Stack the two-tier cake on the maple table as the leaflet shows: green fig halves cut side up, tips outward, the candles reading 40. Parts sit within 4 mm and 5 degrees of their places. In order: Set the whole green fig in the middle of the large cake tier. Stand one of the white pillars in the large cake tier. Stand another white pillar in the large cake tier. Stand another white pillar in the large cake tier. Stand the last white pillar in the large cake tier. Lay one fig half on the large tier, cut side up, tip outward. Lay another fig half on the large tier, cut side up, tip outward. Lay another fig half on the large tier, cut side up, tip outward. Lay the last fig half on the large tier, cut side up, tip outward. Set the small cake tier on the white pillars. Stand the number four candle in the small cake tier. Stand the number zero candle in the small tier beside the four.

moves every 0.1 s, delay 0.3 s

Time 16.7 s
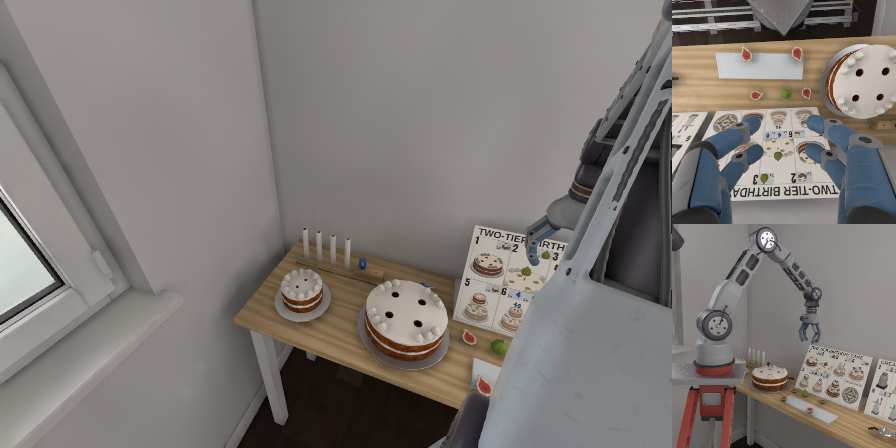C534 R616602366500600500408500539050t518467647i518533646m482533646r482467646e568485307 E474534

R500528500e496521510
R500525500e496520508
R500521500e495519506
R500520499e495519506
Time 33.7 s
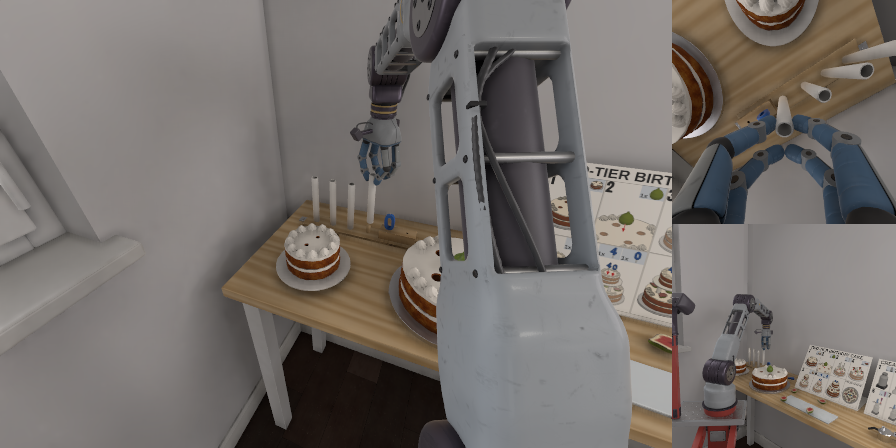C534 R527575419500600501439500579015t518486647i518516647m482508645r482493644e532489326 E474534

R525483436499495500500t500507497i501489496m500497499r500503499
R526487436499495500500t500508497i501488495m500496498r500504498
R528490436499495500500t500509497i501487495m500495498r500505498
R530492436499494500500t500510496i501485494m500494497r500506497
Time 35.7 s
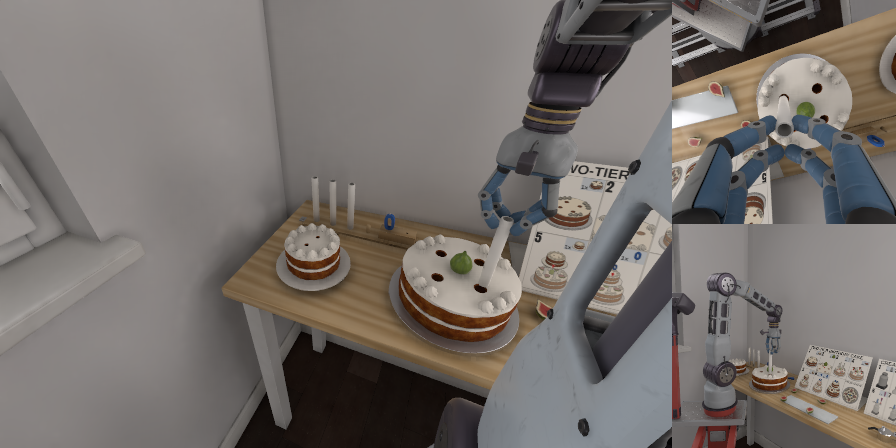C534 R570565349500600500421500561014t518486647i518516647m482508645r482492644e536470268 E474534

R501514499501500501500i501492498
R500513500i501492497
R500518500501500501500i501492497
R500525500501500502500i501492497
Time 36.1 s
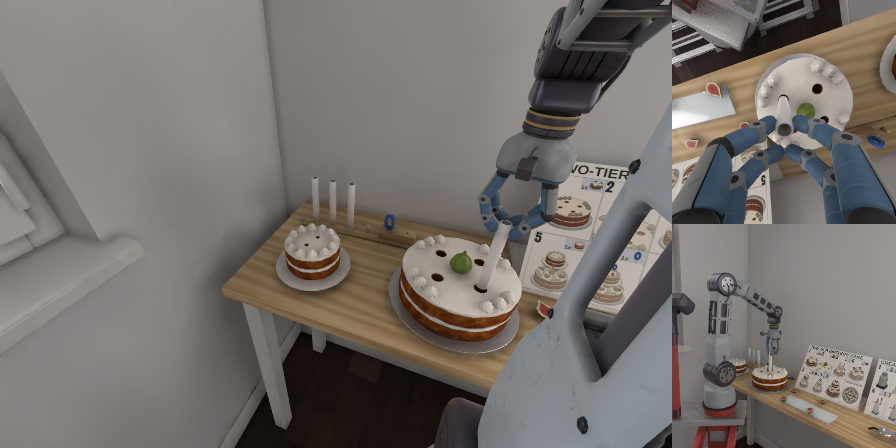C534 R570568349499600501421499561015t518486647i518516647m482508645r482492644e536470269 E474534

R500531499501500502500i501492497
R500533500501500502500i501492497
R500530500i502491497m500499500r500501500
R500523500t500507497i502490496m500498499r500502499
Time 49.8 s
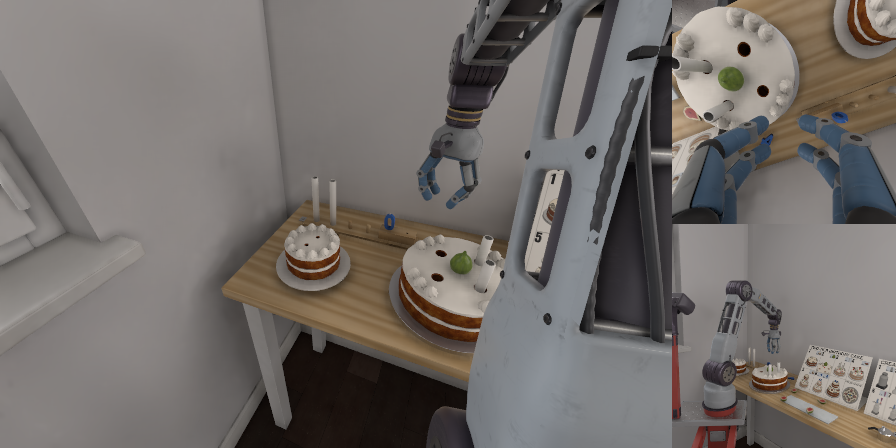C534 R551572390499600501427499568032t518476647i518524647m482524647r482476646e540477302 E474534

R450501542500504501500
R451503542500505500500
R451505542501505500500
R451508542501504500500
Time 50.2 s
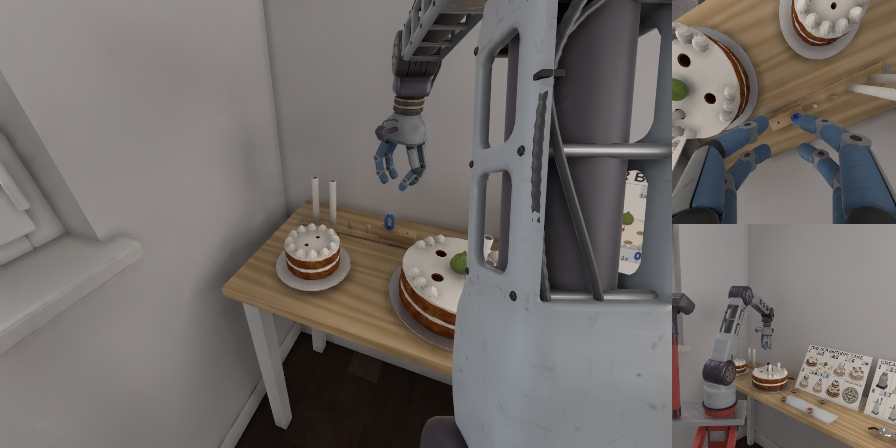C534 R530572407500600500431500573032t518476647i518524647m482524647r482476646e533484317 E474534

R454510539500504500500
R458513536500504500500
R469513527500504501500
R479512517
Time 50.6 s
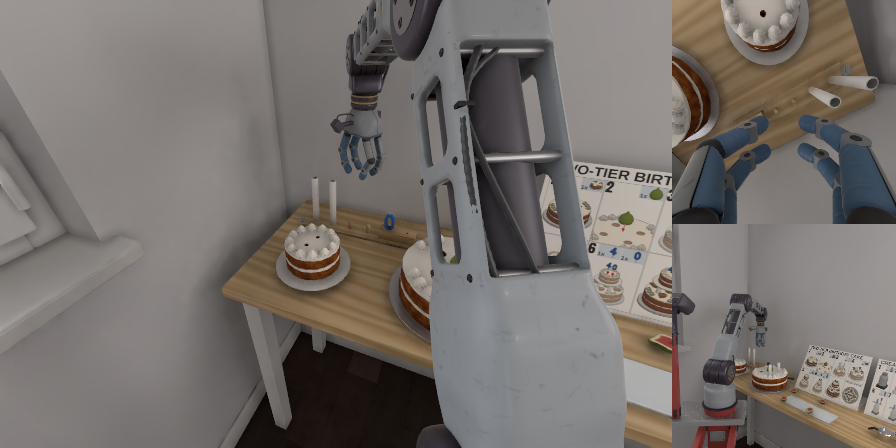C534 R510575425501600500436501577032t518476647i518524647m482524647r482476646e524496334 E474534

R491507508
R496503502501500500500
R500500500
hold
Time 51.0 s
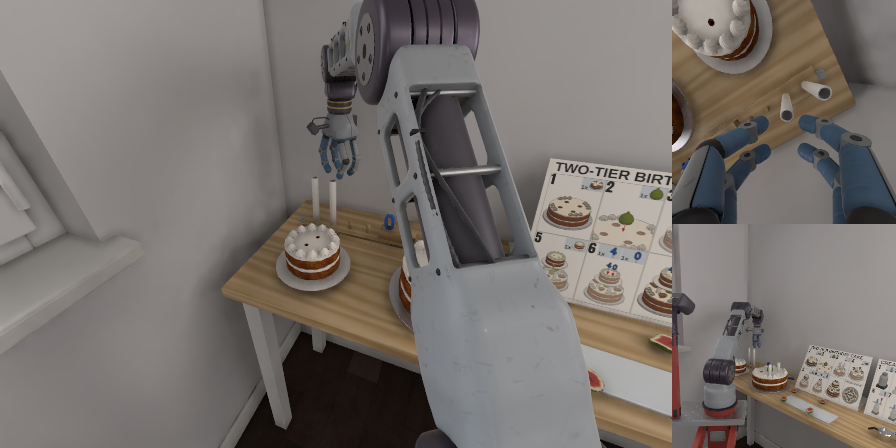C534 R500579433500600499439501579032t518476647i518524647m482524647r482476646e519505342 E474534

hold
hold
R501509500
R501519500
R500523500
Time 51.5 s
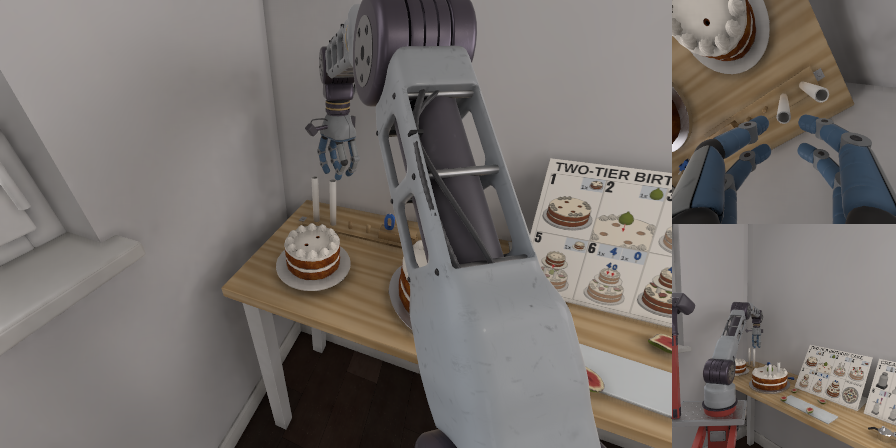C534 R500579433500600500439500579032t518476647i518524647m482524647r482476646e519505342 E474534

R500518501t500502500i500498500m500498500r500501500
R500511500t500506500i500495500m500495500r500505500
R500504500500501500500i500495500
Rt500506500i500495500m500495500r500505500
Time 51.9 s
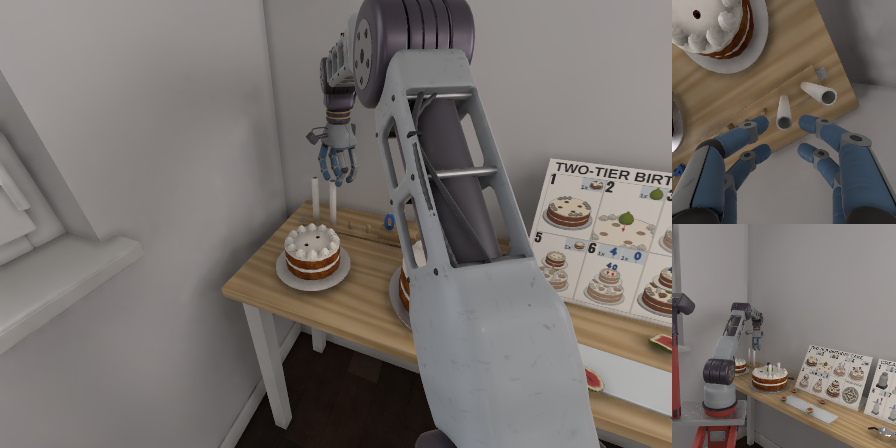C534 R500586433500600500439500579032t518476647i518524647m482524647r482476646e519506343 E474534

R500500500500500500500t500506500i500495500m500495500r500505500
Rt500506500i500495500m500495500r500505500
Rt500506500i500495500m500495500r500505500
Rt500500499i500499500m500495500r500505500
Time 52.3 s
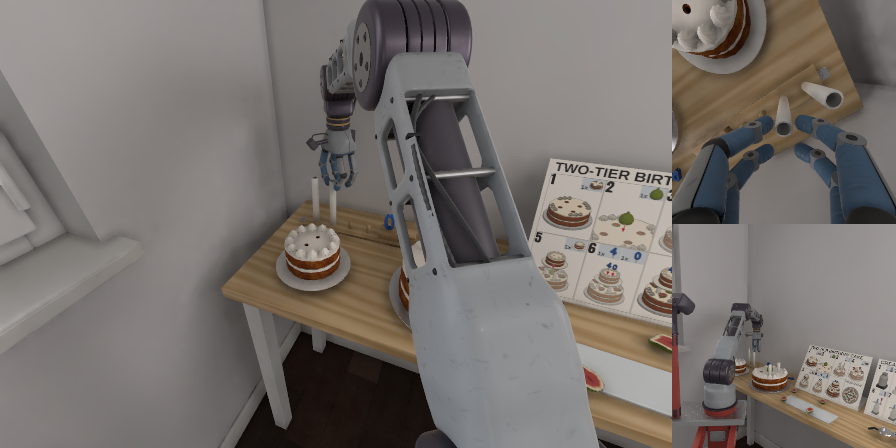C534 R500588433500600500440500580020t518483647i518519647m482519647r482481646e519506343 E474534

Rm500495500r500505500
Rt500505498i500494498m500497499r500503499
Rt500510497i500489496m500493497r500506497
Rt500513496i500485494m500490495r500510495
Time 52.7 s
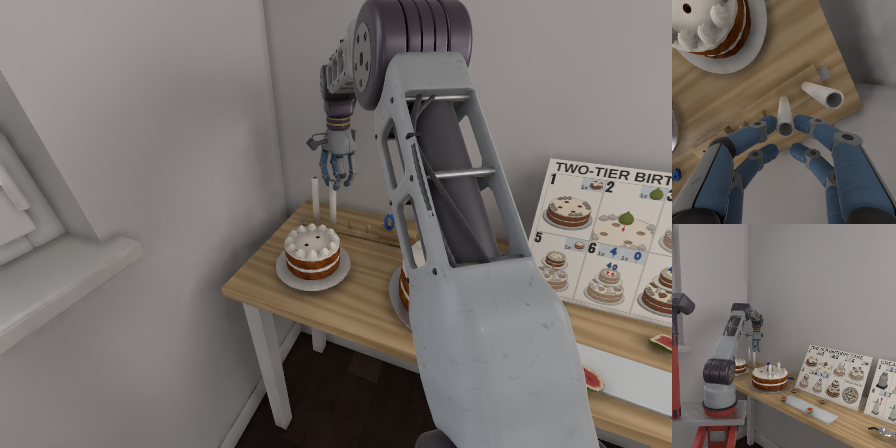C534 R500588433500600500439500580017t518485647i518518648m482513647r482487647e519506343 E474534

Ri500484494
Ri500483494m500494497
hold
R500498500i500484494
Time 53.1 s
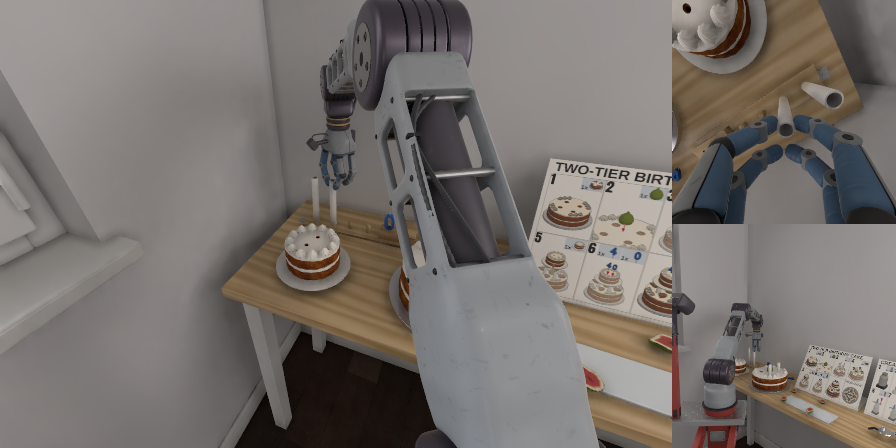C534 R500588433500600500439500580013t518488646i518517647m482506644r482493644e519506343 E474534

R500488500
R500477499
R502474496500499500500
R506477490500497500500
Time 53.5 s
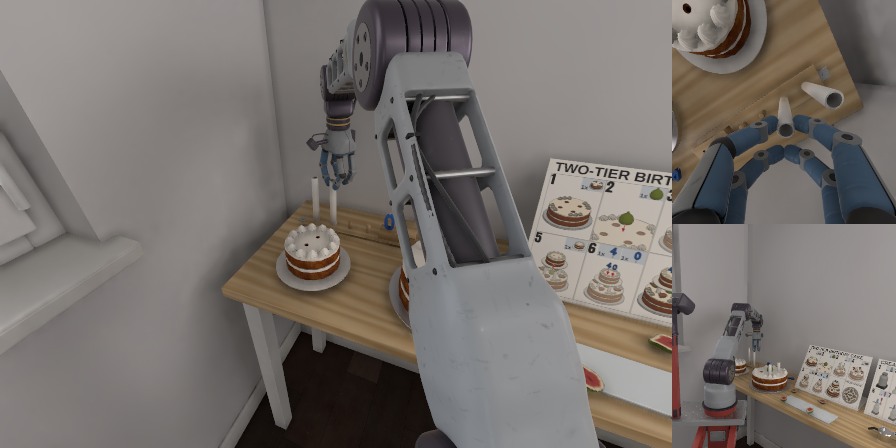C534 R500588433500600500439500580013t518488647i518517647m482506644r482493644e519506343 E474534

R516481476500493500500
R525482461500489500500
R532483450500486500500
R536483445499482500500
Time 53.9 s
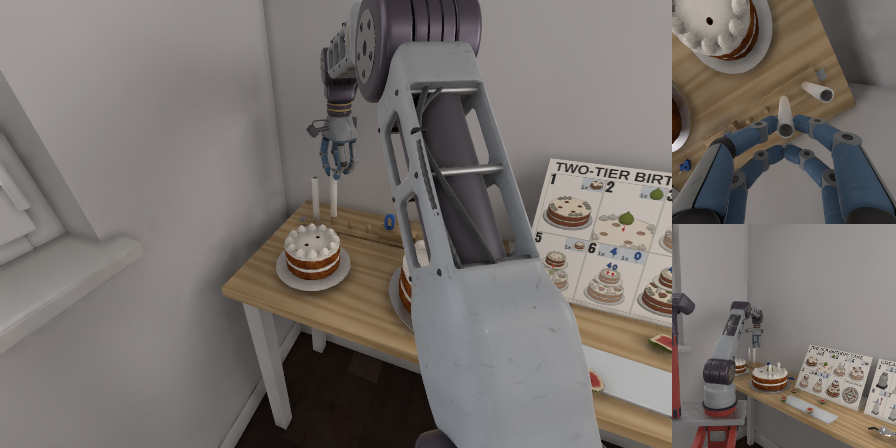C534 R502578430500600500437500578013t518488647i518517647m482506644r482493644e521500337 E474534

R537483442499479500500
R537484442499478500500
R537484442499476499500
R537484442499475499500
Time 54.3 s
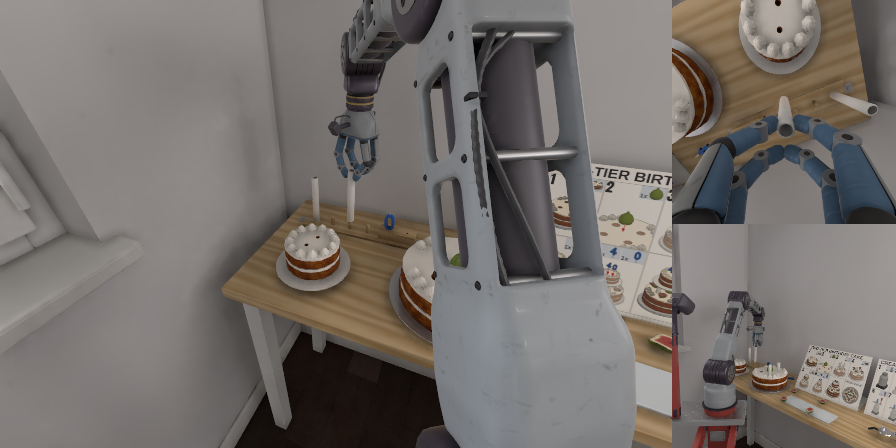C534 R516571409500600500421500561013t518488647i518517647m482506644r482493644e528483316 E474534

R538485442499473499500
R538487442499472500500
R536492444499472500500
R533498449499475499500
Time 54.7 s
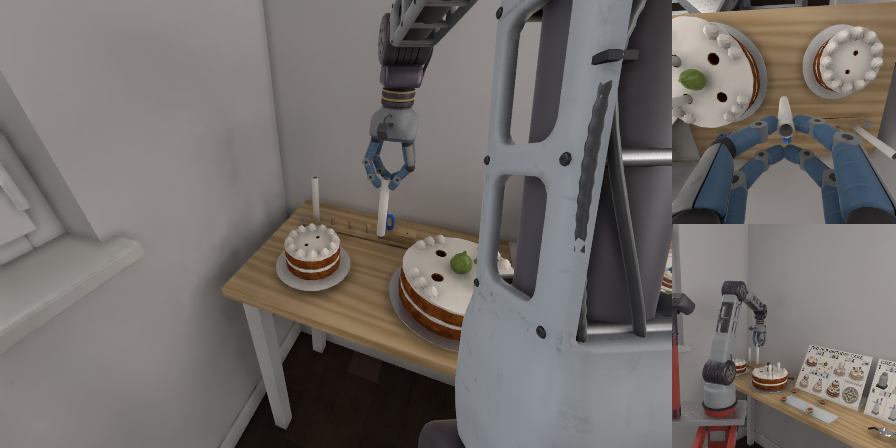C534 R531565385500600500405500531013t518488647i518517647m482506644r482493644e534473292 E474534

R525505461499482499500
R517508474499489499500
R509506487499495500500
hold
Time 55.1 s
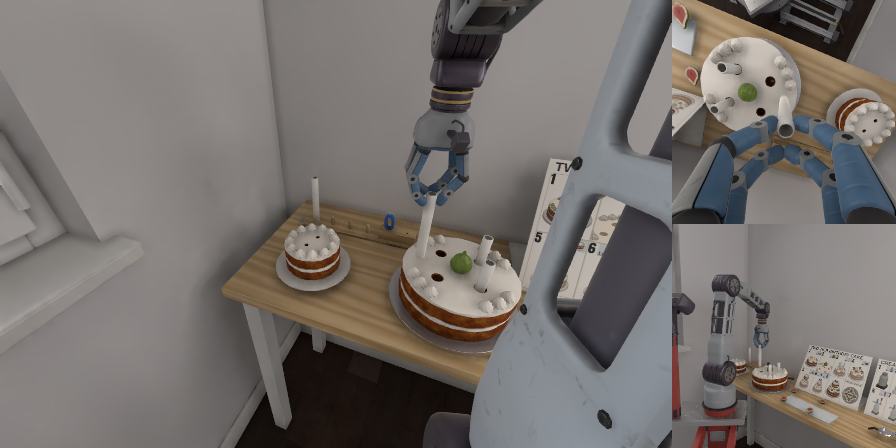C534 R545563362500600500400500494013t518488647i518517647m482506644r482493644e535470272 E474534

hold
hold
hold
R502505499501500500500
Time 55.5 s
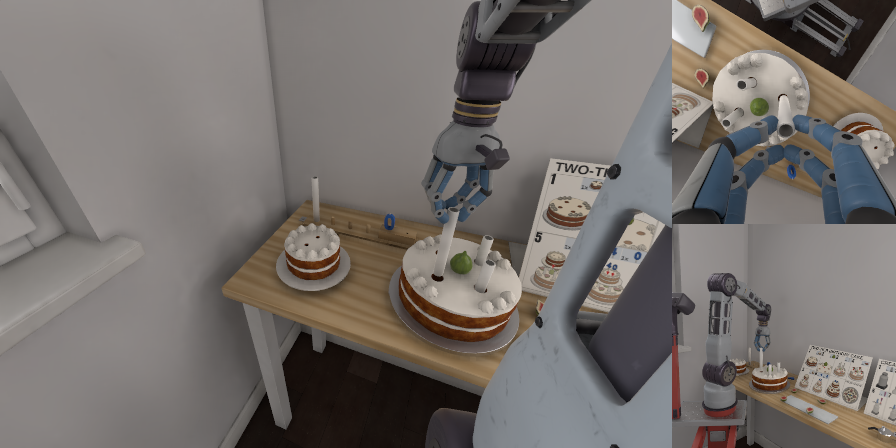C534 R548565357499600500401499487013t518488647i518517647m482506644r482493644e535470270 E474534

R503511498503500501500
R503513499
R501513500
R500518500
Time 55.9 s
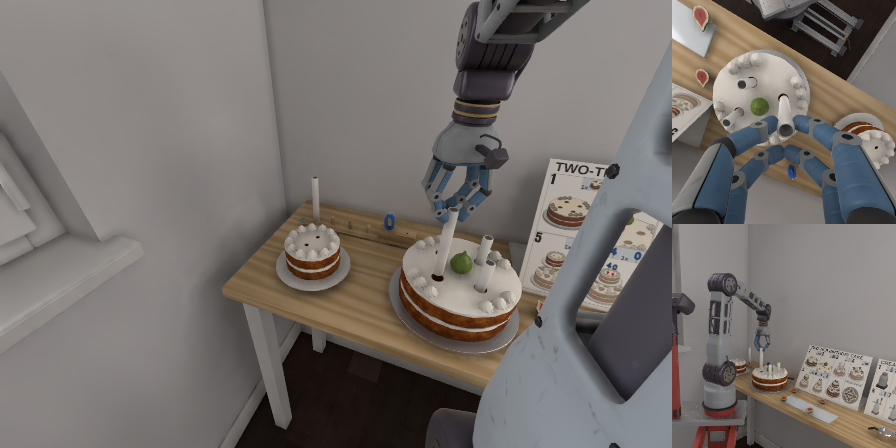C534 R549566357499600501401500487013t518488647i518517647m482506644r482493644e535470270 E474534

R500525499499500498500
R500532500
R500534500499500498500
R500530500
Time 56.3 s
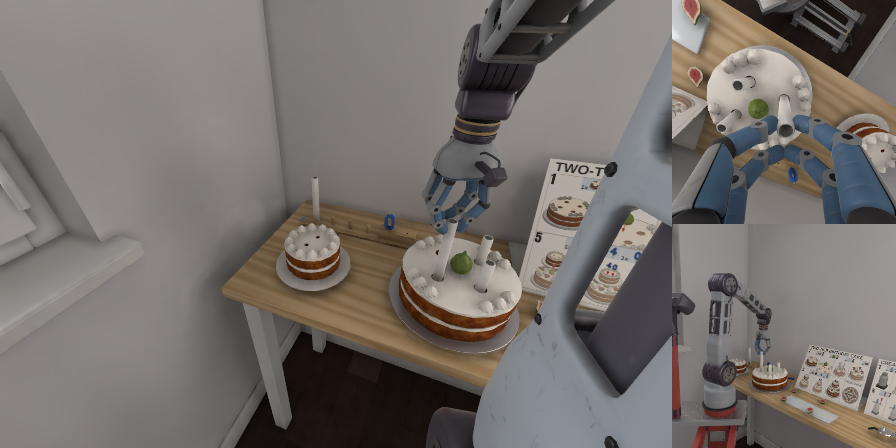C534 R549573357499600502401499487013t518488647i518517647m482506644r482493644e536470273 E474534

R500523500
R500513500
hold
hold
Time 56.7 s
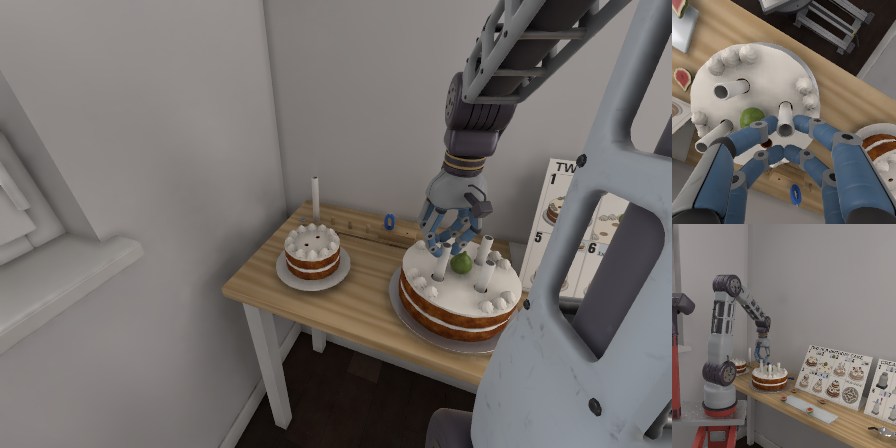C534 R549586357501600501401501487013t518488647i518517647m482506644r482493644e537471280 E474534

Rt500507497i500488495m500496498r500504498
Rt500503499i500496498m500499499r500501499
Rt500499500i500501500m500501500r500499500
hold
Rt500499500m500501500r500499500
R500499500t500499500i500501500m500501500r500499500
R500492500t500497500i500503500m500503500r500497500
R500485500t500493499i500507499m500509501r500492501
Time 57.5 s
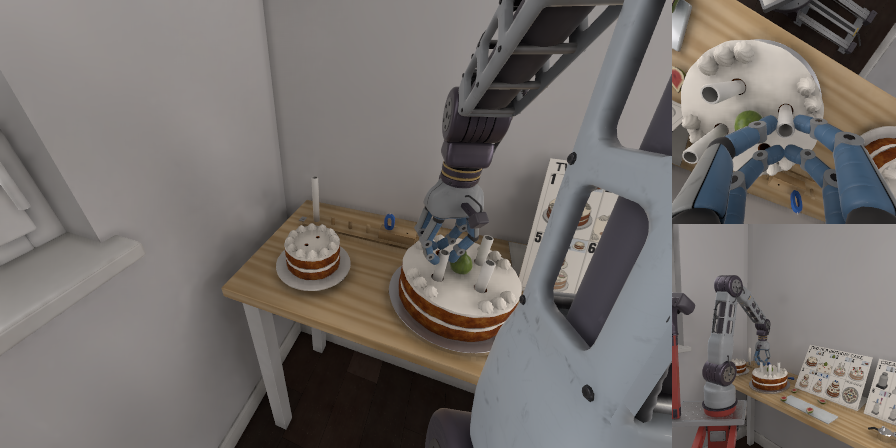C534 R549588357501600501401502487017t518486647i518518647m482507644r482492644e537471281 E474534

R500482500t500491500i500508500m500514502r500487502
R500484500t500493500i500505500m500513502r500488502
R500490500i500502500r500491502
Ri500499500m500505501
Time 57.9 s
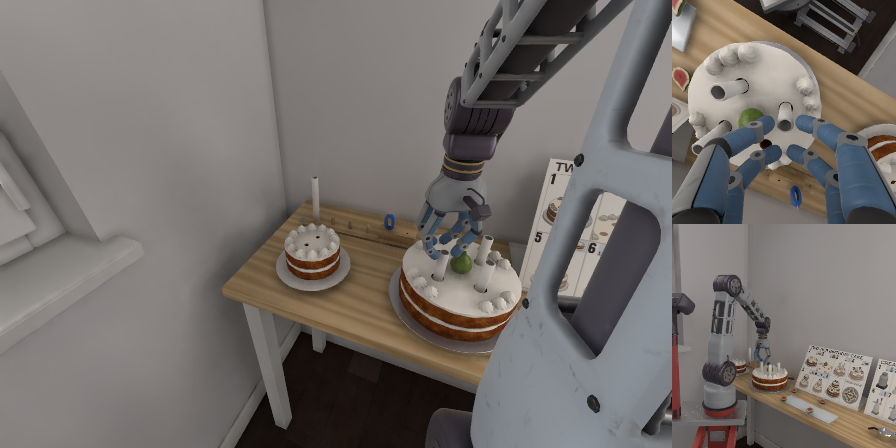C534 R549583357501600501401502487028t518479647i518524646m482514645r482486645e536471278 E474534

Ri500498500
hold
Ri500499500r500499500
hold
R499500502
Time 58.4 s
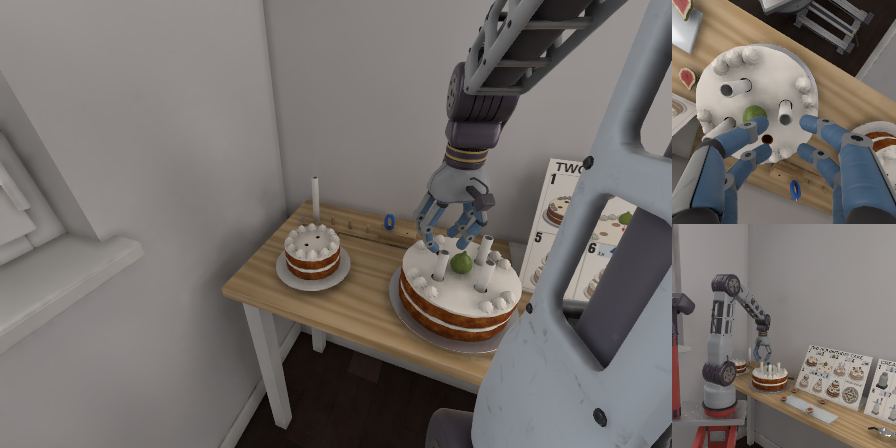C534 R549580357501600501401502487032t518476647i518524647m482524646r482477647e536470276 E474534

R492497510500501500500
R484493520500502500500
R474491533500503500500
R466492544500504500500
R460493550500505501500
R459494552500505501500
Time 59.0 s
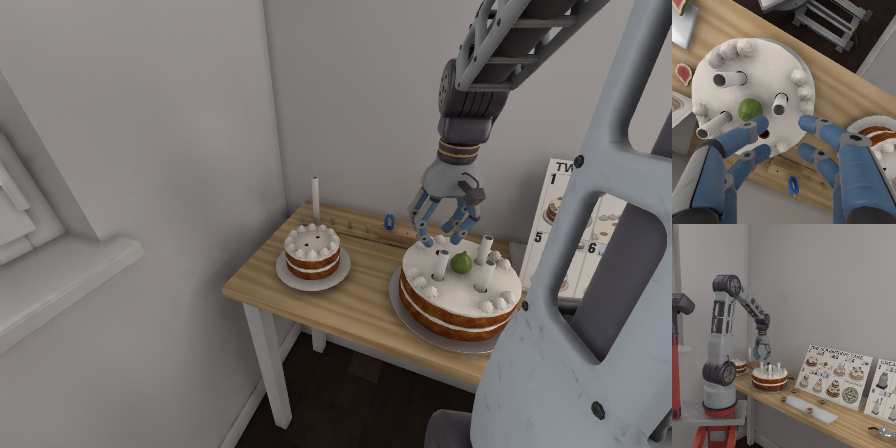C534 R545578363502600501401502489032t518476647i518524647m482524646r482476647e536471282 E474534

R459495552500504501500
R459497552501504501500
R459497552501504501500
R459498552500505501500
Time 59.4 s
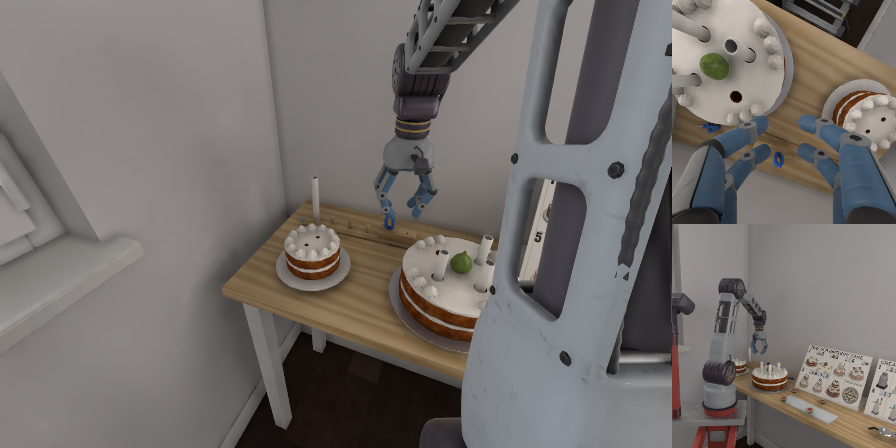C534 R529575383502600500400502496032t518476647i518524647m482524646r482476647e532476300 E474534

R460499552500505501500
R460501552501504501500
R459502552501504500500
R459504552501504500500
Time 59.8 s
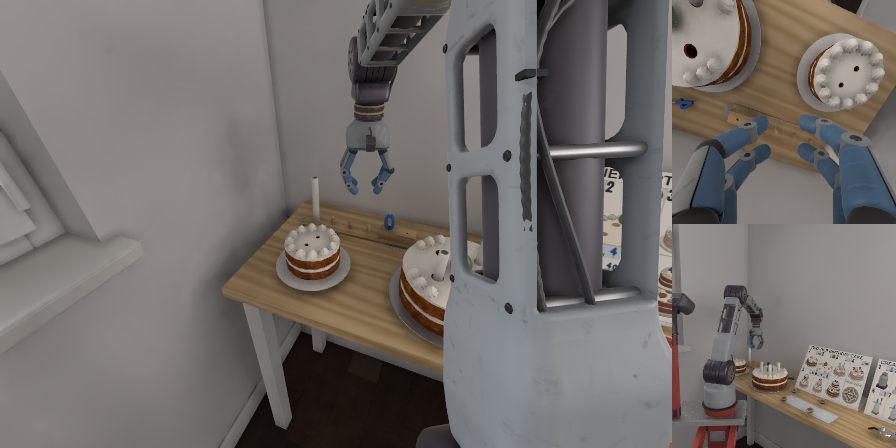C534 R511574405501600500400501502032t518476647i518524647m482524646r482476647e525486319 E474534

R461507549500505501500
R465509545500504501500
R474511534501503501500
R483512522501502500500
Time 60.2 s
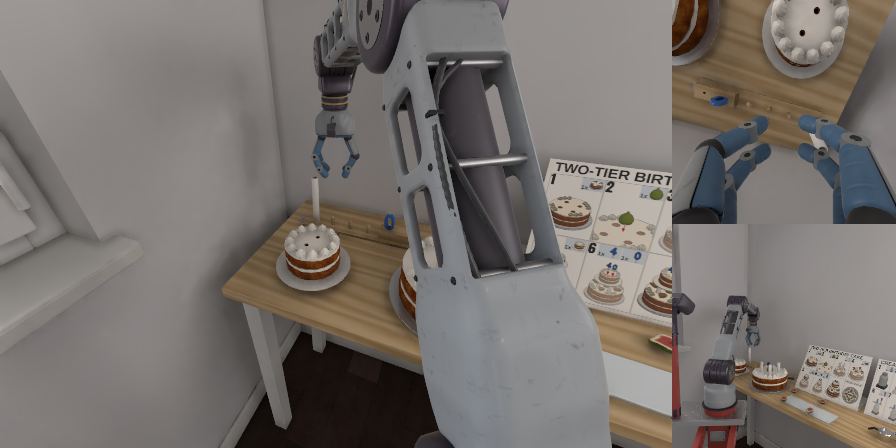C534 R494575427501600500400501508032t518476647i518524647m482524646r482476647e515503339 E474534

R492507511
hold
hold
hold
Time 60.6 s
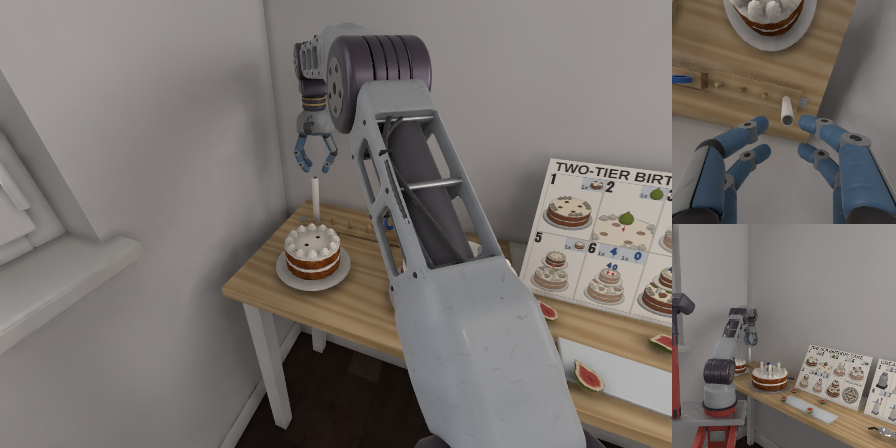C534 R485579439501600500401501512032t518476647i518524647m482524646r482476647e510517350 E474534

hold
R501509500500501501500
R501519500
R500523500
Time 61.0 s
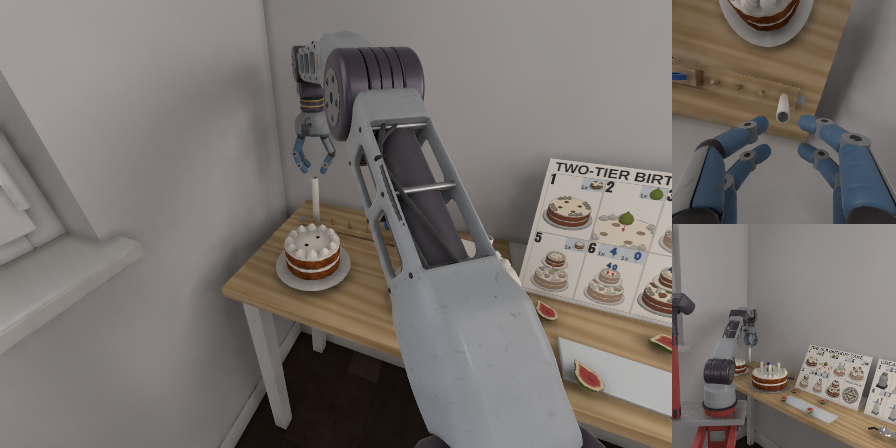C534 R484579440501600500401501513032t518476647i518524647m482524646r482476647e510517350 E474534

R499519500t500503500i500498500m500499500r500502500
R500511500t500506500i500495500m500495500r500505500
Ri500495500
Rt500506500i500495500r500505500
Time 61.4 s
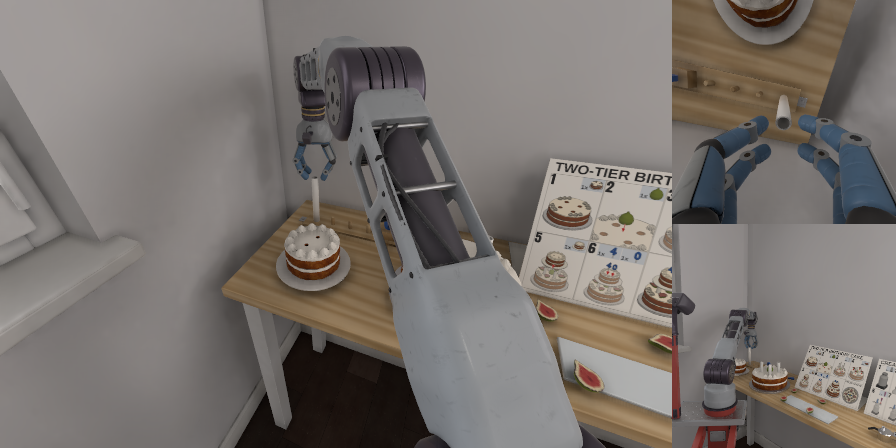C534 R484586440500600500401500513032t518476647i518524647m482524646r482476647e510518350 E474534

Rt500506500i500495500m500495500r500505500
Rt500506500i500495500r500505500
Rt500506500i500495500m500496500r500505500
Rt500501499i500499499m500495500r500505500
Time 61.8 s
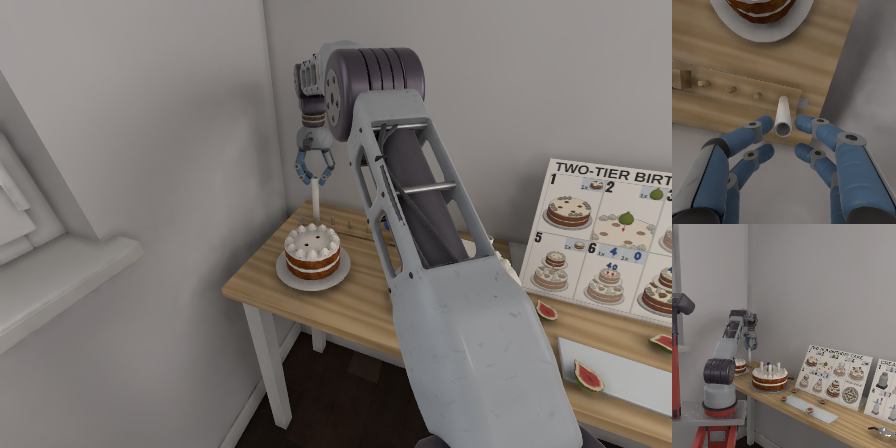C534 R484588440500600500401500513020t518483647i518519647m482519646r482481647e510518350 E474534

Rt500500499r500505500
Ri500499499m500495500
Rt500506499i500494499m500498499r500503499
Rt500509497i500489497m500494497r500507497
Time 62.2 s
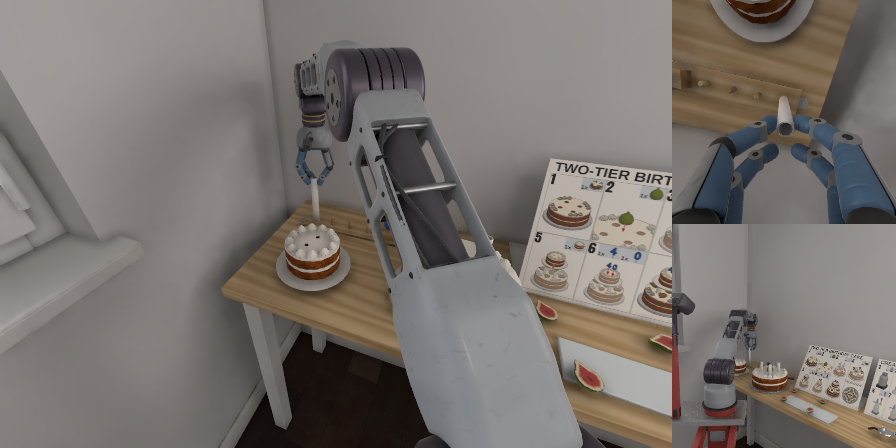C534 R484588440500600500401500513016t518486647i518518647m482514646r482487647e510518350 E474534

Rt500512496i500484495m500490495r500511495
Ri500484494
Rt500511496i500484494
R500498500
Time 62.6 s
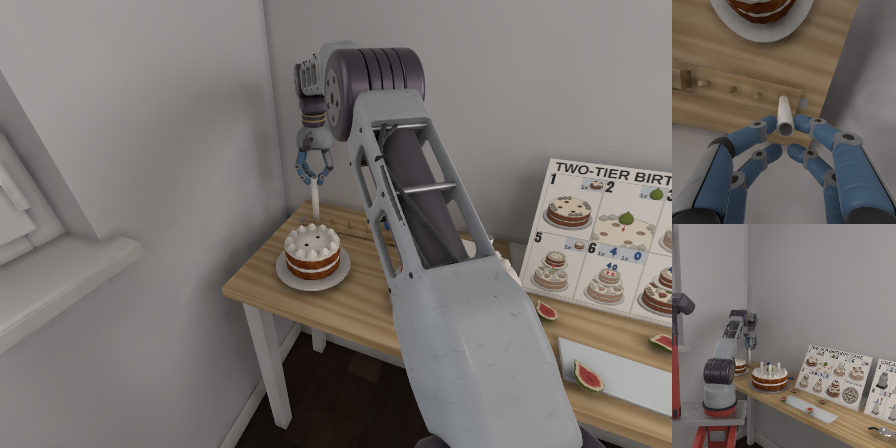C534 R484588440500600500401500513014t518487647i518517647m482509645r482493645e510518350 E474534

R500489500
R500478500
R503475498
R508478493
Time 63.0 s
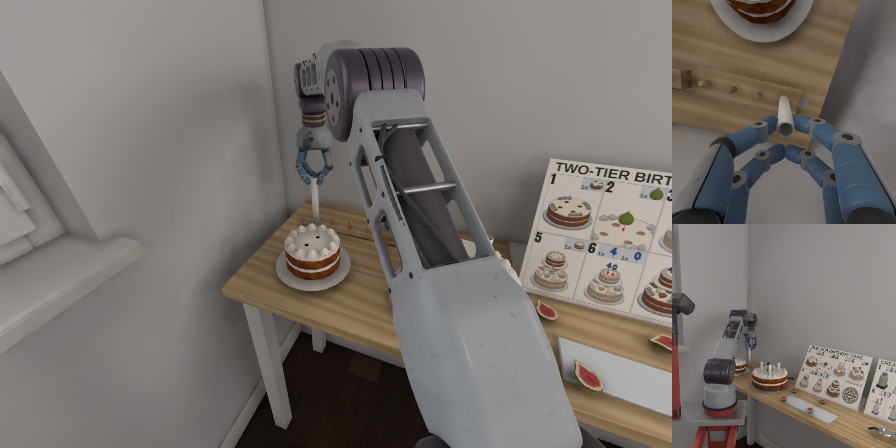C534 R484586440500600500401500513013t518488647i518517647m482507644r482495644e510517350 E474534

R520481483500501500500
R532482472500502500500
R542482464500503500500
R547482459500504500500
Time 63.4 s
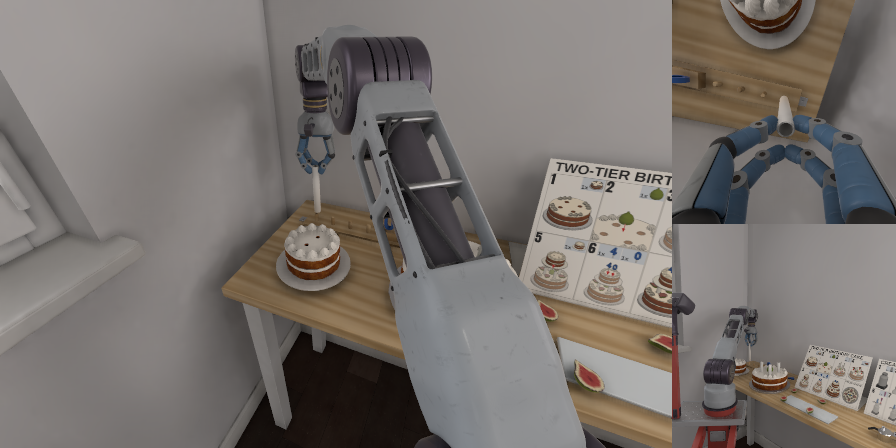C534 R488577437500600500401500514013t518488647i518517647m482507644r482495644e513511346 E474534

R549482457500505500500
R549482456499505499500
R549482457499505499500
R550482457499505500500
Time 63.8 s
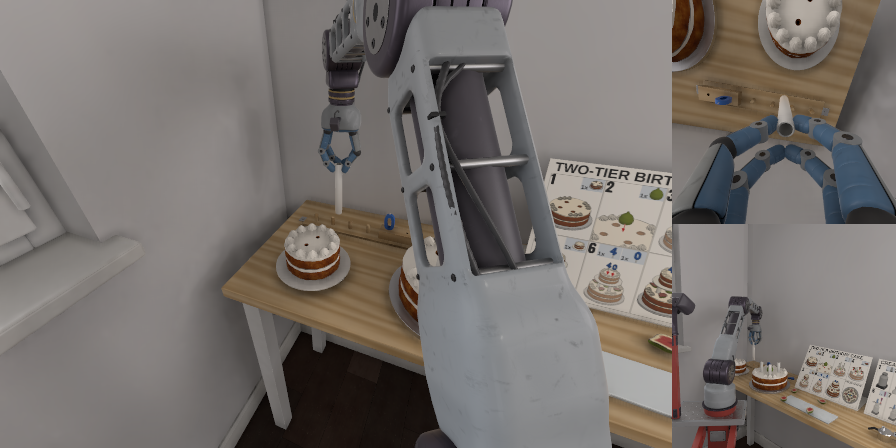C534 R507570420499600501402499519013t518488647i518517647m482507644r482495644e523492329 E474534

R550482457499505500500
R550483457499506499500
R550485456500506499500
R550490456500506500500
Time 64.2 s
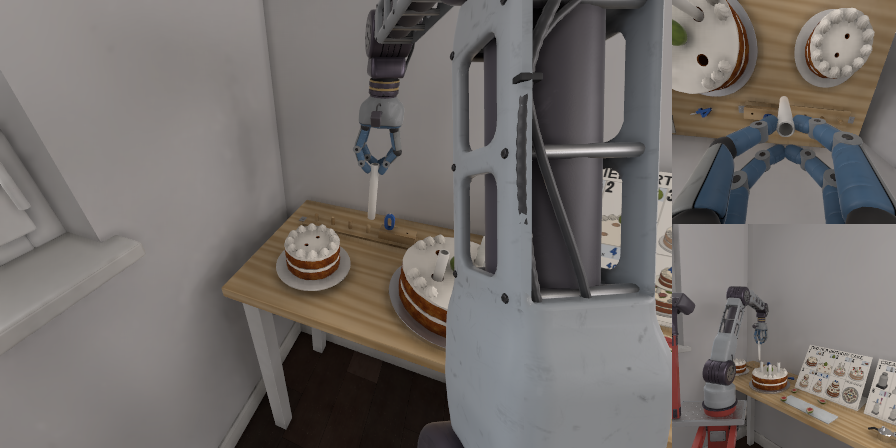C534 R528563402499600500404499526013t518488647i518517647m482507644r482495644e532480310 E474534

R548499458499506500500
R544509462499506499500
R532514472499504499500
R520515483
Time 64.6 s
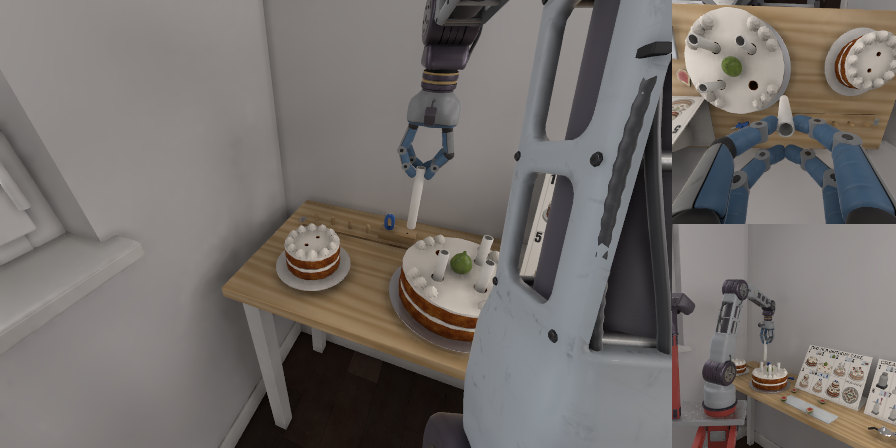C534 R548559384499600501406499535013t518488647i518517647m482507644r482495644e538474293 E474534

R509511493
hold
hold
hold
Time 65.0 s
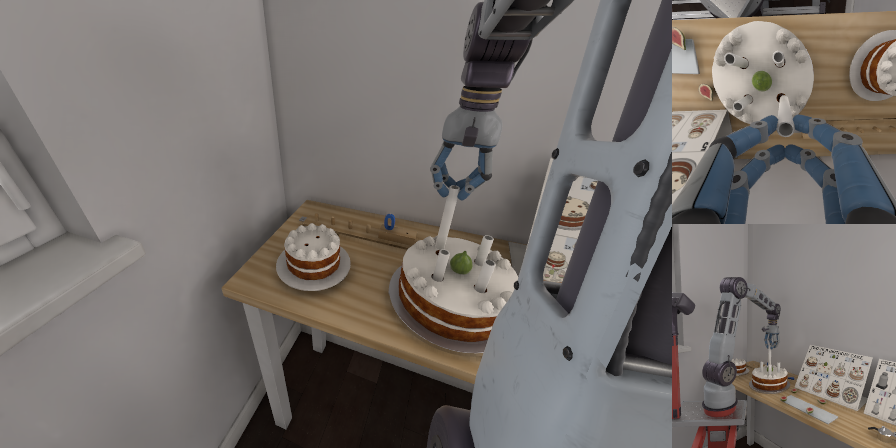C534 R558565375500600500408500538013t518488647i518517647m482507644r482495644e539473288 E474534

hold
R501505499501500500500
R502511499502500500500
R502513499
